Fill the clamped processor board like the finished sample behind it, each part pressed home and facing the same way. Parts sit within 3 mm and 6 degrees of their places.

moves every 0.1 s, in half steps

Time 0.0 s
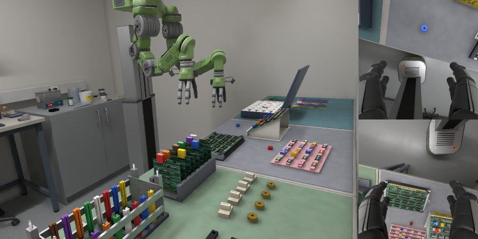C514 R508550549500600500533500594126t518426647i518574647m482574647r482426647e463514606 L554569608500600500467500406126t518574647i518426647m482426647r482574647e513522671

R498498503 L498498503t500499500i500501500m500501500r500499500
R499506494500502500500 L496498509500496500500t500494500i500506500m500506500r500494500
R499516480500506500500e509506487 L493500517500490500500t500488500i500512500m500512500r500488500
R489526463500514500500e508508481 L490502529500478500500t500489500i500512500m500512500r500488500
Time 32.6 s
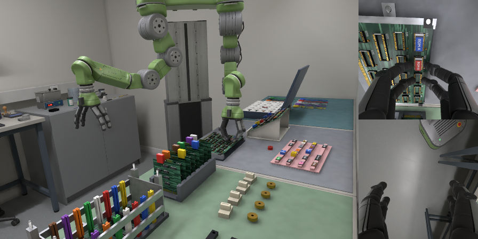C514 R401568515500600500592500462126t518426647i518574647m482574647r482426647e460525560 L553593516492599489584501445021t518519646i518482647m482487645r482514645e569545598

Lt500499500
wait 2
L501494501
L501486501t500499501i500503500m500498502r500501502
L500482500t500496501i500506500m500500502r500498502
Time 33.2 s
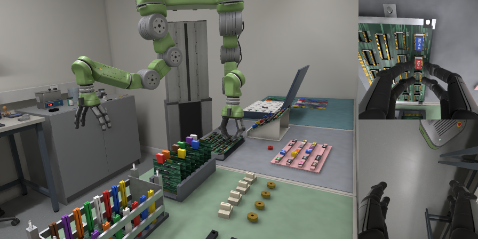C514 R401568515500600500592500462126t518426647i518574647m482574647r482426647e460525560 L553591516492599488584500445018t518517647i518483647m482486645r482515646e569544598

L500484500
L500490500t500494500i500506500m500504501r500495500
L500494500t500494499i500506499m500505500r500494499
L500500500t500494500i500506500m500505500r500494500
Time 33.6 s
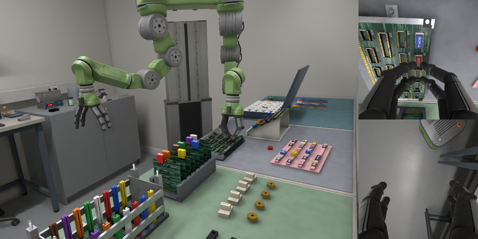C514 R401568515500600500592500462126t518426647i518574647m482574647r482426647e460525560 L553589516492599488584500445004t518510647i518490647m482490647r482510647e569544598

L500502497499500499500t500495500i500506500m500506500r500495500
L500506500t500495500i500505500m500505500r500495500
L501510501t500498499i500504499m500504499r500496499
L501512504t500494497i500508496m500508496r500492496
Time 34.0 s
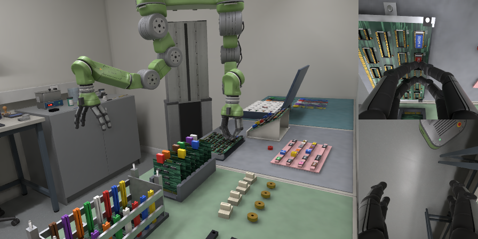C514 R401568515500600500592500462126t518426647i518574647m482574647r482426647e460525560 L553590516493599488584500445000t518507647i518494647m482493647r482507647e569544598

L501514504t500495498i500507497m500507497r500493497
L503520503
L503526506t500494498i500508497m500507497r500492497
L504530504
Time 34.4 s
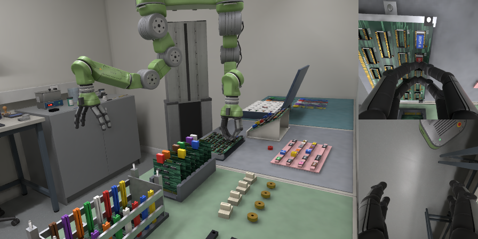C514 R401568516500600500592500462126t518426647i518574647m482574647r482426647e460525560 L552591516493599487584499445000t518508647i518495645m482494647r482506647e569544598

L506534506
Li500507499
hold
hold
L506514506
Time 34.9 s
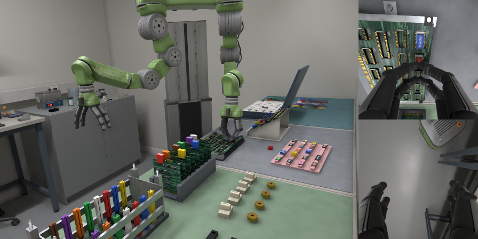C514 R400568516500600500592500462126t518426647i518574647m482574647r482426647e460525560 L552591516494599488584499446000t518508647i518495645m482494647r482506647e569544597

L508494500t500494498
L523470480t500497498i500502500m500503498r500497498
L541450456499502501500t500506499i500493500m500494499r500506499
L556458432t500511500i500488500m500489500r500512500
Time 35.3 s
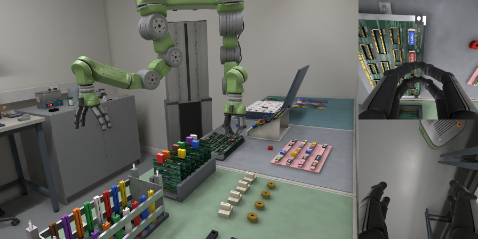C514 R401568515500600500592500462126t518426647i518574647m482574647r482426647e460525560 L557586511493599488583500445000t518508646i518494646m482493646r482507646e568544593

L565480415500504500500i500488500m500489500r500512500
L572494405500504500500i500491501
L575498402499504499500
L576500404499504499500
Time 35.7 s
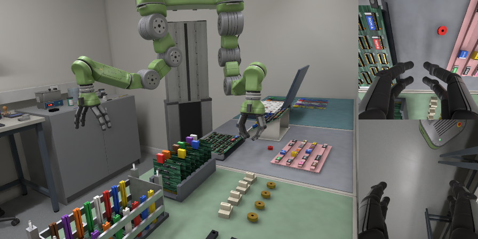C514 R401568515500600500592500462126t518426647i518574647m482574647r482426647e460525560 L571583492492599489582500443019t518518647i518482647m482482646r482518646e569542573

L575500405499504499500
L573498407499504499500
L571500409499504499500
L566514416497504500500
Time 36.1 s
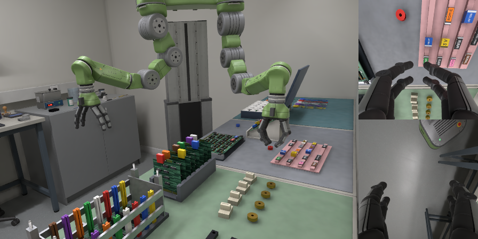C514 R401568515500600500592500462126t518426647i518574647m482574647r482426647e460525560 L586584472492599490580501440020t518518647i518482647m482482646r482518646e576535553

L556528429497504500500
L534536458
L514536483497502497500
L501524499
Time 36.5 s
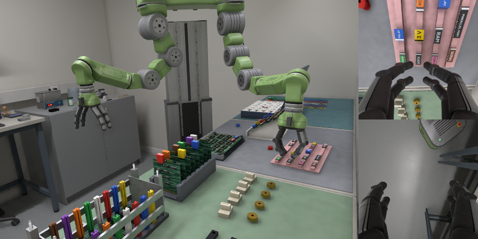C514 R401568515500600500592500462126t518426647i518574647m482574647r482426647e460525560 L595591462491599490579501438020t518518647i518482647m482482646r482518646e580531543

hold
hold
hold
hold
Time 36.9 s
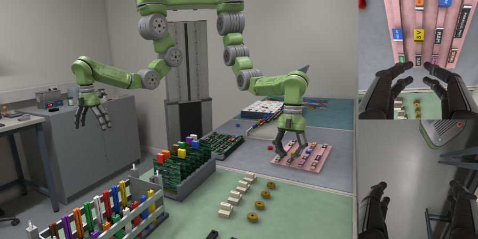C514 R401568515500600500592500462126t518426647i518574647m482574647r482426647e460525560 L594591462492599489578499438020t518518647i518482647m482482646r482518646e580531544

hold
L500500503
hold
hold
hold
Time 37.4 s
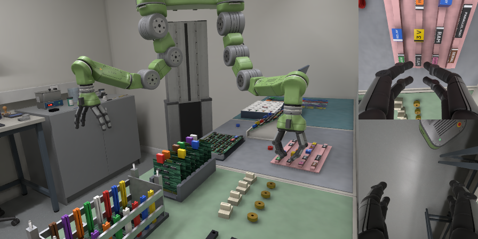C514 R401568515500600500592500462126t518426647i518574647m482574647r482426647e460525560 L594592462492599489579499438020t518518647i518482647m482482646r482518646e580532544

hold
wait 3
L501512501
L500524500
L501526501
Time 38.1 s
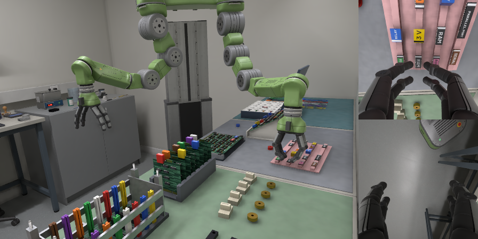C514 R401568515500600500592500462126t518426647i518574647m482574647r482426647e460525560 L594594462492599489579499438020t518518647i518482647m482482646r482518646e580532543

L500520503
L500514503
L500508503t500496500i500503500m500502500r500498500
Lt500495500i500505500m500504500r500496500
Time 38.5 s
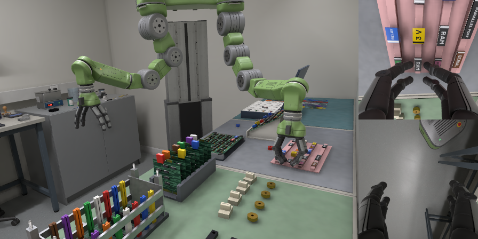C514 R401568515500600500592500462126t518426647i518574647m482574647r482426647e460525560 L594597462492599489579499438019t518517647i518482646m482482646r482518646e580532543

hold
Li500501500m500501500r500499500
L501506501500500503500t500495498i500506498m500505498r500495498
Lm500505498r500494498
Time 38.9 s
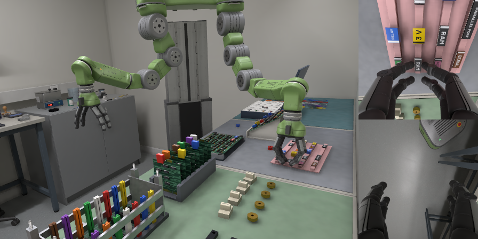C514 R401568515500600500592500462126t518426647i518574647m482574647r482426647e460525560 L594597462492599489579500438013t518514647i518484646m482485646r482515646e580532543

L500502503t500495498i500508497m500506498
L499482504500500500500i500507498
L497458508
L484434527
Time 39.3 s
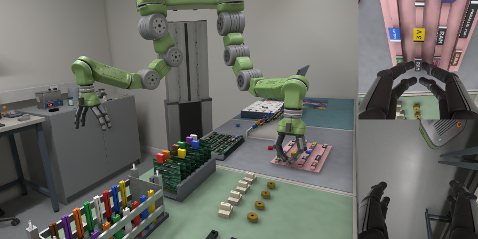C514 R401568515500600500592500462126t518426647i518574647m482574647r482426647e460525560 L594593462492599489579500438012t518513646i518485646m482491644r482510644e580532544

L466428554500498500500i500506498m500499500
L446448585i500507498m500500501
L434478606501496501500
L427496616
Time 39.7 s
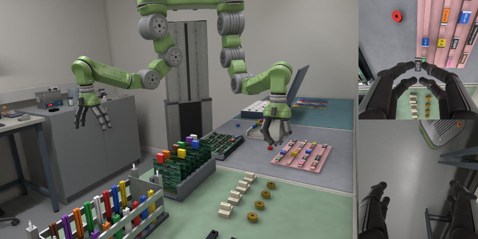C514 R401568515500600500592500462126t518426647i518574647m482574647r482426647e460525560 L584583477492599488580499440012t518513646i518485646m482491645r482510644e574538559

L427500616501496501500
L427502616
L425502617503496500500
L427502616
